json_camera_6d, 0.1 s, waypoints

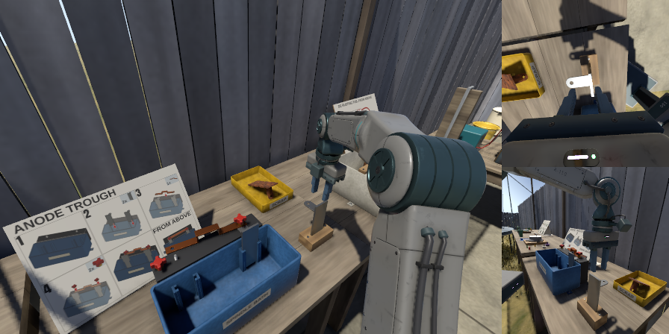R 219 81 743, -1 85 53, 53 45 -72, 36. Base. Camera 657, 0 -85 -53
{"arm": {"position": [0.219, 0.081, 0.743], "rotation": [0.848, -0.279, 0.451, 0.530, 0.454, -0.716], "gripper": 0.036}, "base": [0.000, 0.000, 0.000]}

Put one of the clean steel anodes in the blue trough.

{"arm": {"position": [0.226, 0.089, 0.735], "rotation": [0.818, -0.302, 0.490, 0.575, 0.410, -0.708], "gripper": 0.036}, "base": [0.000, 0.000, 0.000]}
